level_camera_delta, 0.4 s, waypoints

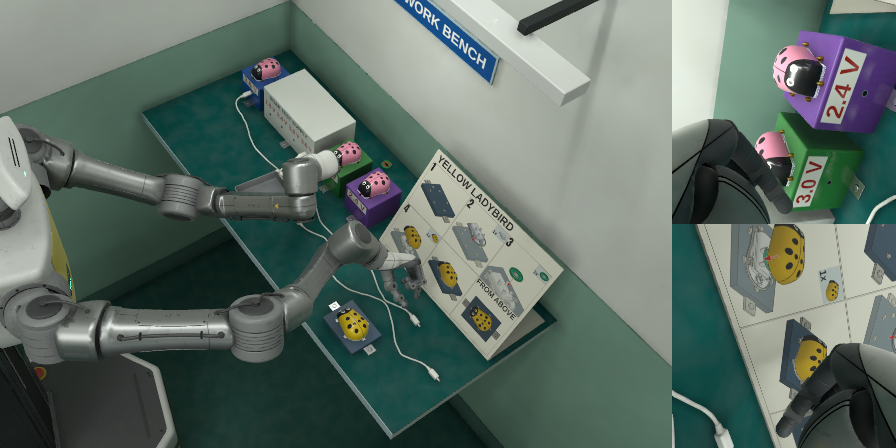R 263 1575 980, 37 76 -54, 76 8 64, 11, tips 15 31 134, 16 70 135, 7 47 80, -11 43 71. L 28 1527 1316, -33 77 55, -86 0 -51, 10, tips 16 -32 134, 17 -70 136, 7 -47 80, -11 -44 71. Base. Camera 1661, 5 80 60, 100 -6 0

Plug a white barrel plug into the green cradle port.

R512541496506511493501t500500500i500500500m500500500r500500500 L505532503501487499500t500499500i499500500m500500499r500500500 B500500500
